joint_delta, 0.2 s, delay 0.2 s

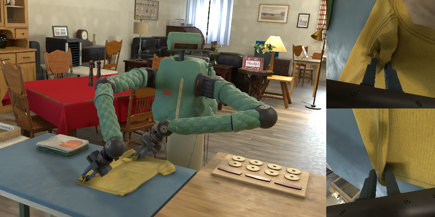R joints 95 -1 -123 50 82 -93 48, 1008 -22 32, 14 -63 -76, 0 77 -64, 18. L joints 86 50 -103 124 68 -39 106, 671 54 36, 27 -58 -77, -32 70 -64, 18. Torso joints 593. Base. Camera 2171 891 746, -87 -41 -25, -44 90 6

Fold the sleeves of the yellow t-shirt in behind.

R504473495473518492496503 L512533499514536498459503 T499 B500500500
